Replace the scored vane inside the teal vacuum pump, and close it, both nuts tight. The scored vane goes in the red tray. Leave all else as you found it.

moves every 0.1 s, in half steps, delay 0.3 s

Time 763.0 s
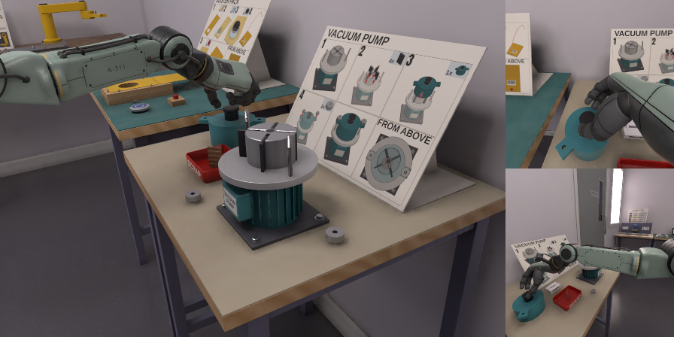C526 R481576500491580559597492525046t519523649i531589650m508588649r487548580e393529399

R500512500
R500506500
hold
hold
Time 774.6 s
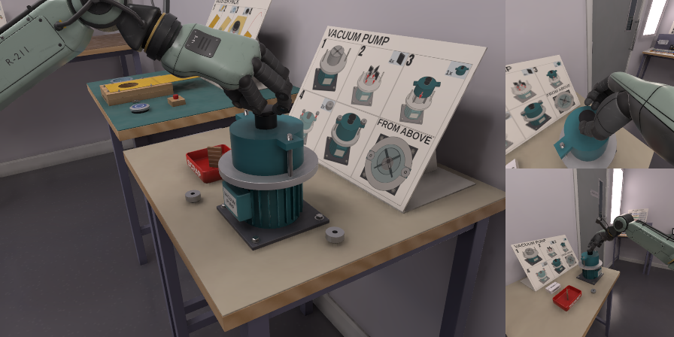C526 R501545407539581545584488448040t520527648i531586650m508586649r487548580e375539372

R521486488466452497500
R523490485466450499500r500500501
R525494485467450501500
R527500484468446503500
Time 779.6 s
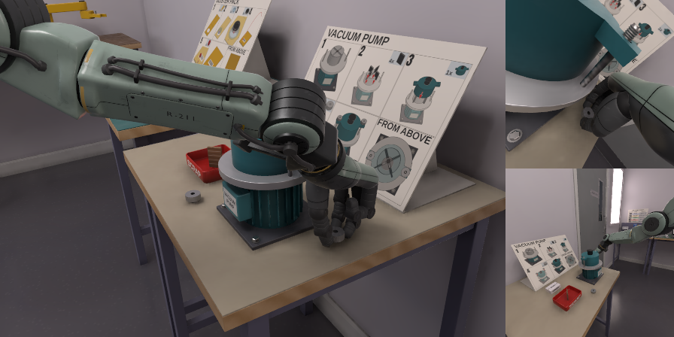C526 R527598388500600500568500573020t520536648i531576650m507575649r487549574e430510364

R500488500r500501497
R500472500
R498450501500498500500t501523493r500501497
R496430501500494500500
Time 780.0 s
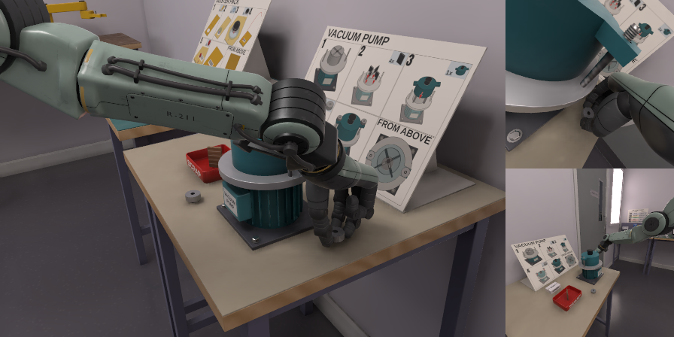C526 R527597388500600500568500573020t520536648i530575650m507575649r487550571e429511364

R496410501500488500500
R494398502501484502500
R490392503501480502500
R487392504499474502500
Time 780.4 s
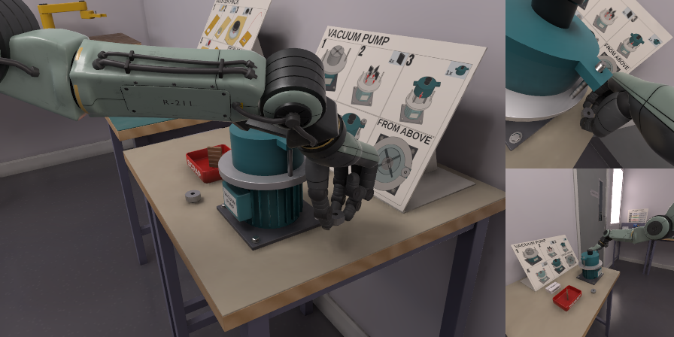C526 R527584388501600500566499575020t520536648i530575650m507575649r487551568e425514364

R477396507499462502500
R467404509501452502500
R460428512501442502500
R456458513501436504500
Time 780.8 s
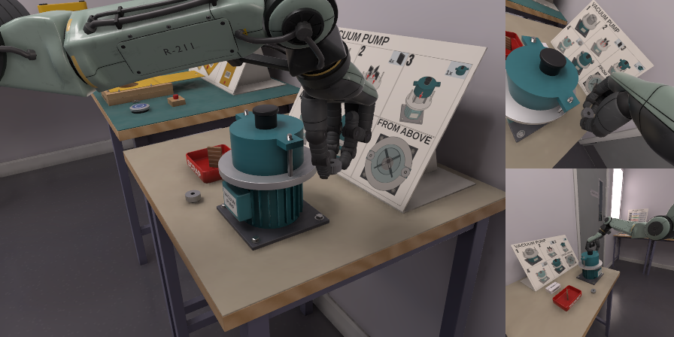C526 R524561388501600499552500586020t520536648i530575650m507575649r487551567e427512363

R458486512501436504500
R462506513499438502500
R474514510499452502500
R487512506501468502500
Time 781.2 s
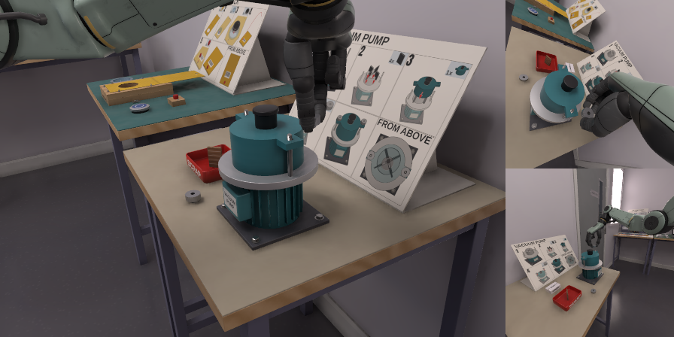C526 R515548391501600500510500600020t520536648i530575650m507575649r487551567e433506363

R494508502501484502500
R498502501501494502500
hold
hold
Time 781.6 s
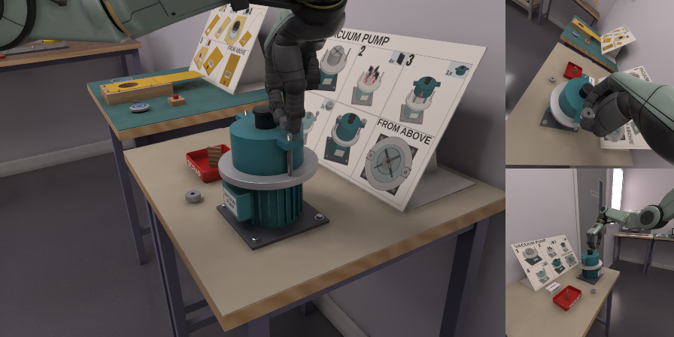C526 R510551392501600500479500598020t520536648i530575650m507575649r487551567e436502365

R500502500
R499506498t500523493m500489496r500501500
R499508498
R499508498
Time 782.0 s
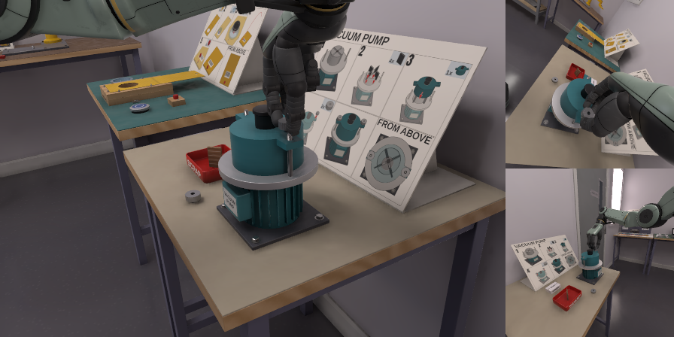C526 R510551392500600500477500597020t520536648i530575650m507575649r487551567e437502365

R500508500
R498506501
hold
hold
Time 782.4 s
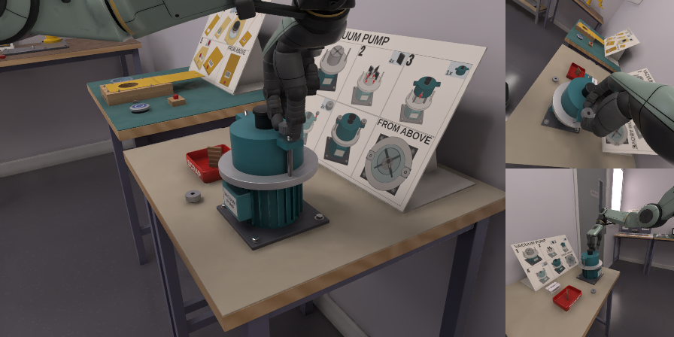C526 R510553392500600500477500597020t519536648i530575650m508575650r487552567e437502365

R498502501500508500500
R498502501500520500500
R498502501500540500500
R500502500500560500500
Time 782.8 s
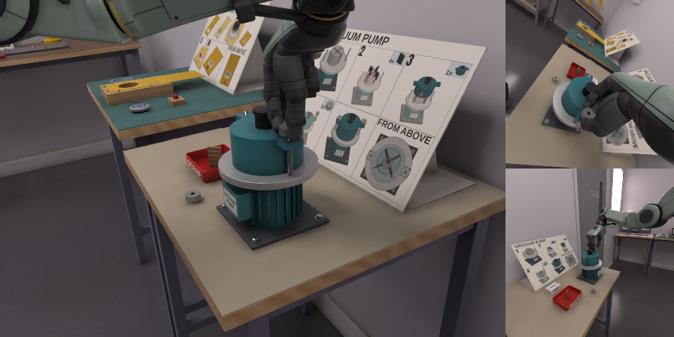C526 R510553392500600500478500598020t519536648i530575650m508575650r487552567e436503365

R500502500500572500500
R500502500500580500500t504524492
R500502500500584500500
R498502501500580500500
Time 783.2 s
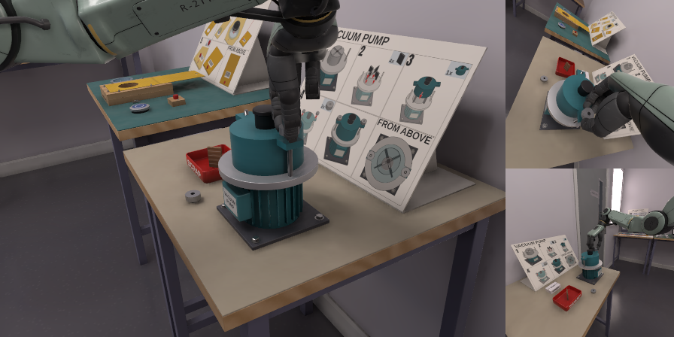C526 R510553392500600500513500599020t518536648i530575650m508575650r487552567e425514364

R498502501499578498500
R498502501499576498500
R500502500500576500500
R500502500500564500500
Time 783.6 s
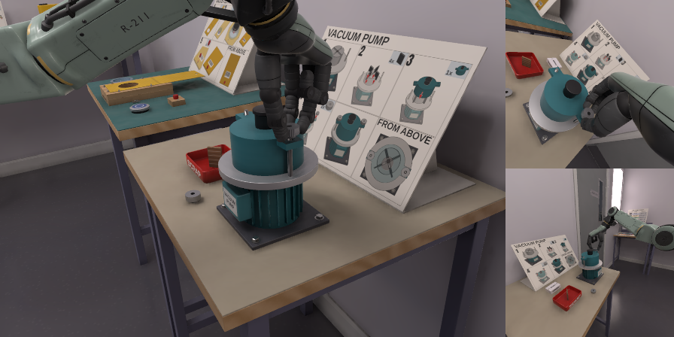C526 R510553392499600500568500573020t519536648i530575650m508575650r487552567e411525367

R500502500499534498500
hold
hold
R510498514498500501500t503520494i499490497m500490496
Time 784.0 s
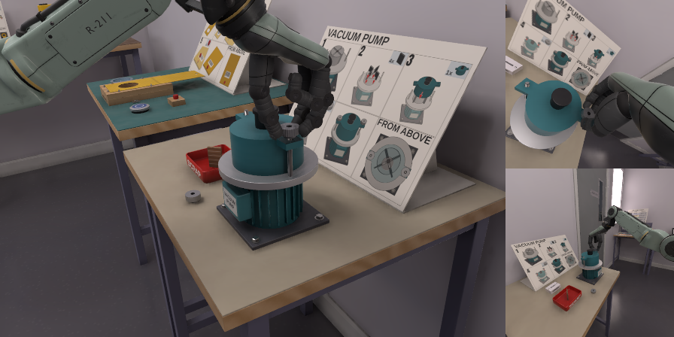C526 R510553392500600501595500532020t519536648i530575650m508575650r487552567e404529371

R519496528t501508498i499496499m500496499
R527496534t501502500i500502501m500501501
R530496531t502504499m500503501
R535498519i501506501m500505501
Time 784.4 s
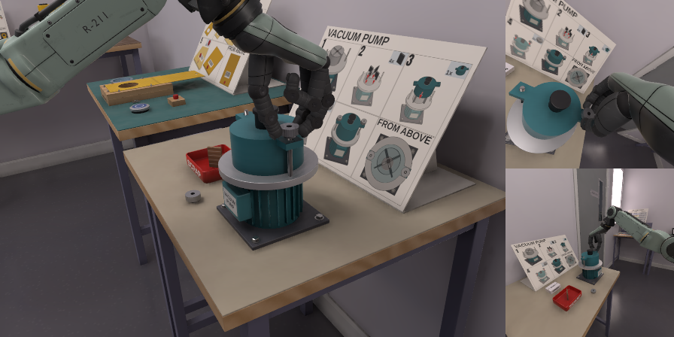C526 R511553393500600499595500530021t518532649i530571649m508573649r487552567e405528372

R536500502t498508498
R530498483t496505499i500504500m500504500
R523498472t495501499i500504500m500504500
R513498465t490500499
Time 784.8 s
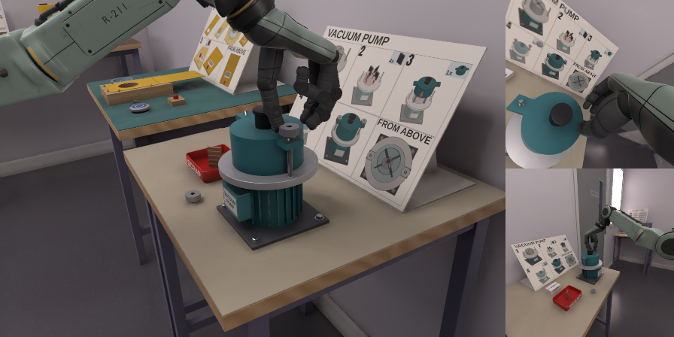C526 R516553399500600500595501531027t522530649i530576650m508576650r487552567e410526374

R502498464t487496500
R488502466t487490501
R478504473t490487502
R470502490t495485502
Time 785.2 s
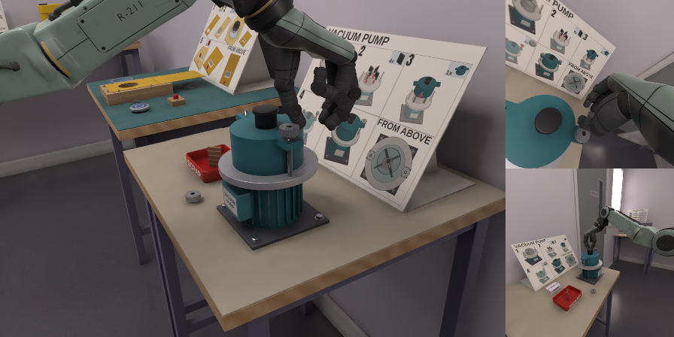C526 R520552394500600500595500530020t524540646i531580650m508580650r487552567e412524372

R470500505t499489502
R477500513t502496501
R484502517t506503501r500499503
R492500523t506506500m500501500r500498506
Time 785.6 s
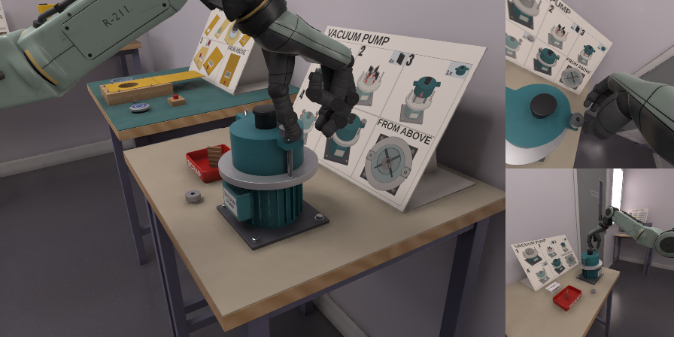C526 R515553390500600500595500530033t512528648i531580650m508580650r487552567e408527370

R500500527t506506500i500501500r500499506
R512500526t506508499r500499505
R523500522t506510499
R531498512t503512498r500499501
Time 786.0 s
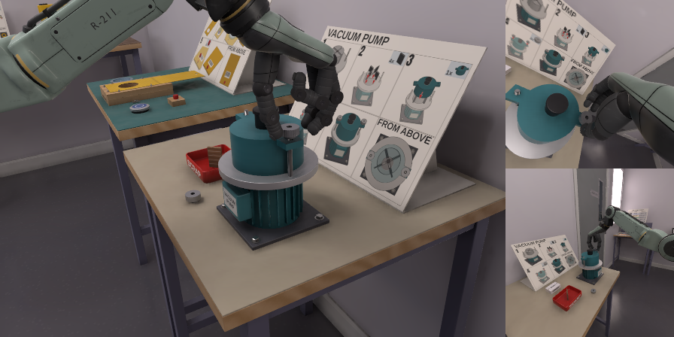C526 R512553394500600500595500530037t515525649i531580650m508581650r487550572e406528372

R533498499t500513498
R529498485t497511498
R522500475t495507499
R512500469t492503499
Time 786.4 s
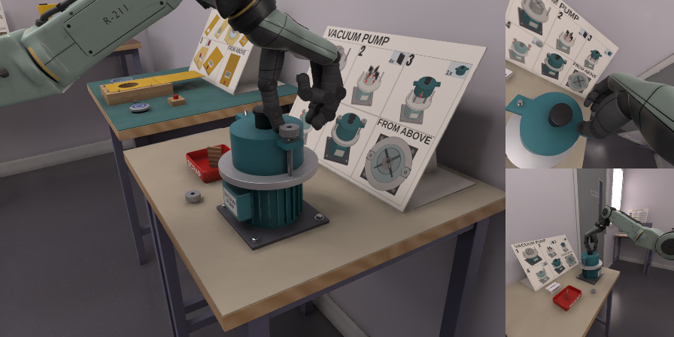C526 R516553398500600500595500531032t524530649i531581650m508581650r487549575e410526374

R501500466t491498500
R490500472t491493501
R479502479t493489502
R472502489t496487502
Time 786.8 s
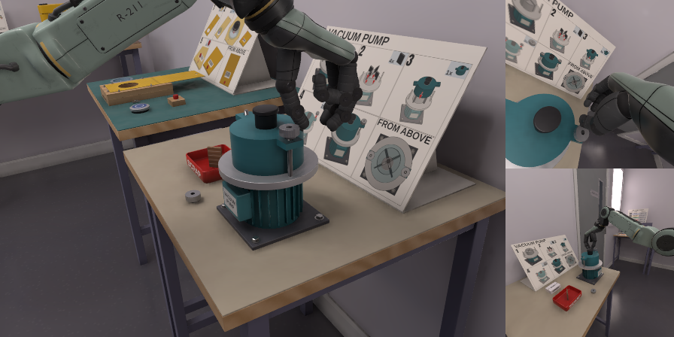C526 R520553394500600500595500530019t523543646i531581650m508581650r487549575e412524372

R468504499t499485503
R472504512t503486503
R479502521t506490502
R491500526t506496501
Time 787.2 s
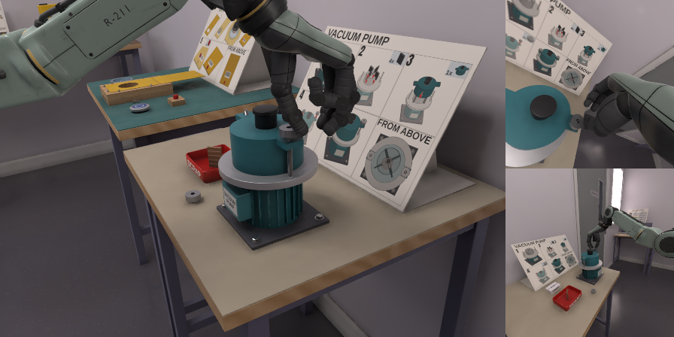C526 R516553390501600500595499530025t513537647i531581650m508581650r487549575e408527370

R502500529t505500500
R511500524t504503500
R520500517t503506500
R526500509t502508499
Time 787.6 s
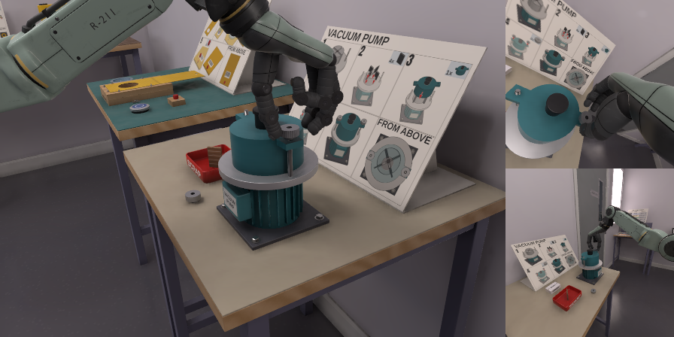C526 R512553394500600500595500531039t517523649i531581650m508581650r487549575e406528372

R529500500t500511499
R530500487t498513498
R524500474t494513498
R513500467t491509498
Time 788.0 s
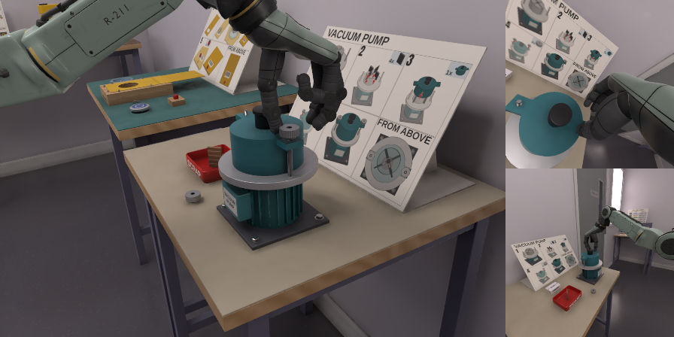C526 R516553398500600500595500531040t524522650i531581650m508581650r487549575e410526374

R503500462t488504499
R490502465t488497500
R478502473t491492502
R470502490t494489502
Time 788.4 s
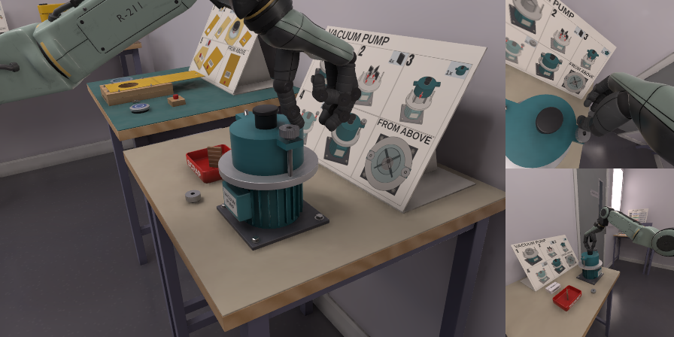C526 R520553395500600500595500530021t525541647i531581650m508581650r487549575e412524372

R467504501t498488503
R465504508t502489502
R464504513t505491502
R478502509t506495501
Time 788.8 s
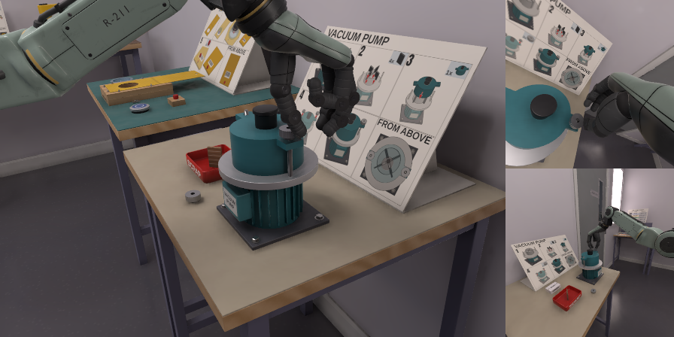C526 R516553390501600500595499530025t512537647i531581650m508581650r487549575e408527370

R492500502t504501500r500500502
R500500500t503504500r500499503
Rr500499504
R503500503
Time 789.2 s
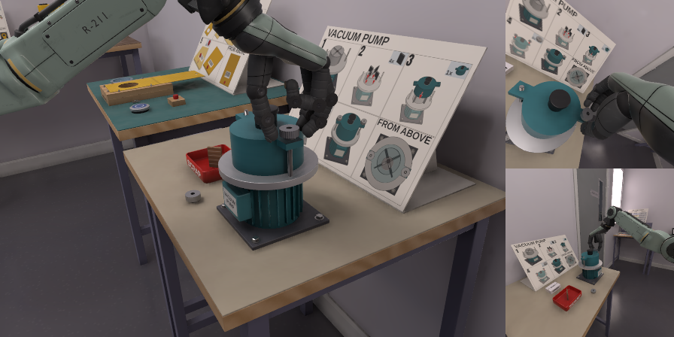C526 R510553392501600500595500531035t517527649i531581650m508581650r487549575e403529371

R511498516t501501500
R519498528r500500501
R522498527
R525500520t502506499
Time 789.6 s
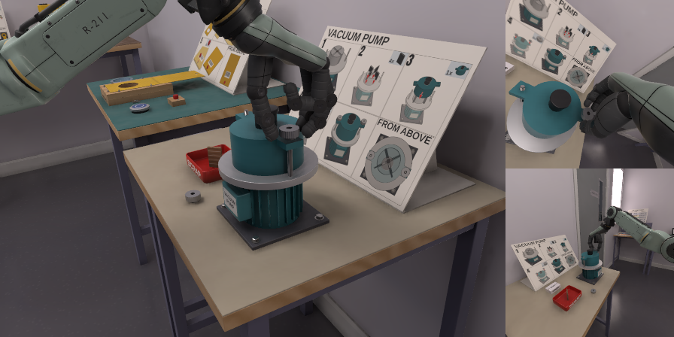C526 R510553393500600500595500531031t519531649i531581650m508581650r487548579e404529371

R528500511t501509498
R531500499t498511498
R529498485t496511498
R522500475t494508498
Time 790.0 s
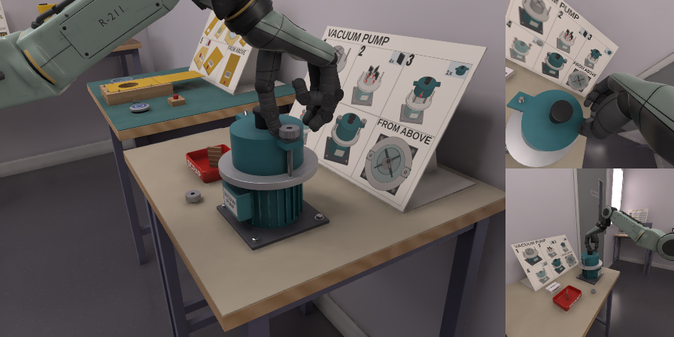C526 R514553398500600500595500531038t522524650i531581650m508581650r487548580e409526373

R511500466t490506498
R500500465t490500500
R487502470t492494501
R479502477t494491502
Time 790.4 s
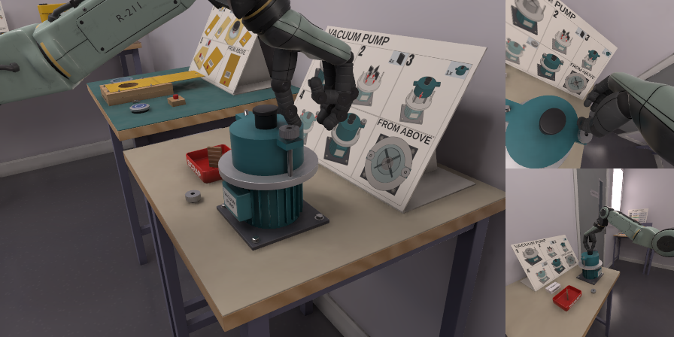C526 R520553396500600500595500530023t525539647i531581650m508581650r487548580e412524372

R472502489t497489503
R468504499t500488503
R472504510t503488503
R477504521t506490502
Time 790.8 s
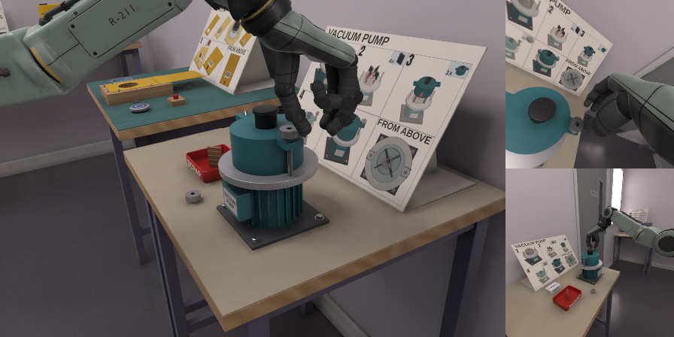C526 R518553390501600500595499530022t514540646i531581650m508581650r487548580e409526370

R489502528t508494501
R500502529t508499500
R510502526t507504500
R518500520t505507500
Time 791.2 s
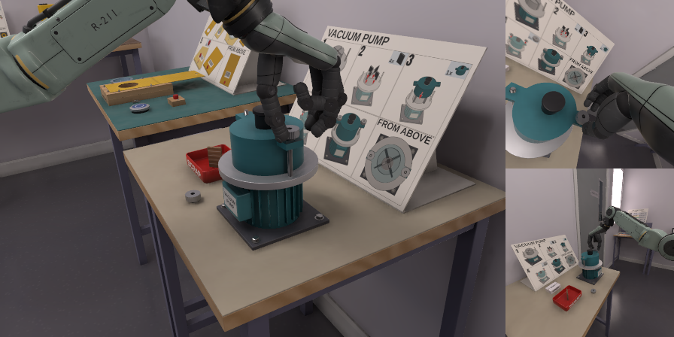C526 R513553393501600500595500531037t514525649i531581650m508581650r487548580e406528372

R525498507t502508499
R529500498t499509499
R527500486t497510498
R520500475t495508499
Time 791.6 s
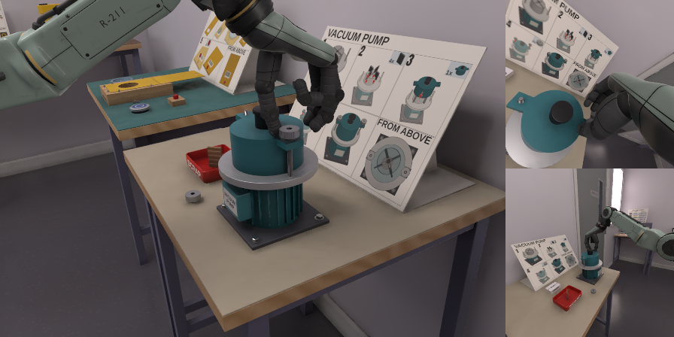C526 R515553398500600500595500531038t524524650i531581650m508581650r487548580e409526373

R511500468t491507499
R503500462t488503499
R490502465t488496500
R476504476t490492501
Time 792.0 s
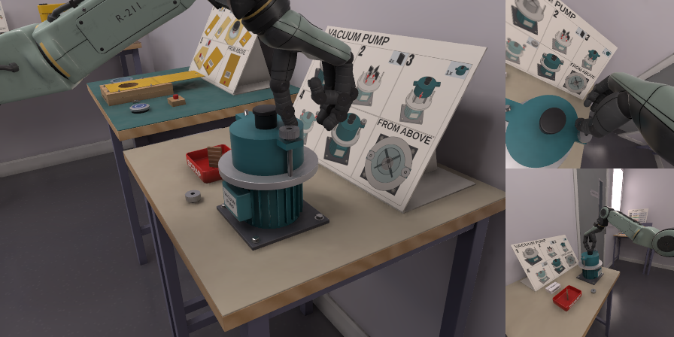C526 R520553396500600500595500530026t529536648i531581650m508581650r487548580e412524372

R470502490t493488502
R467504501t497488502
R463504509t501488502
R462504511t505490502
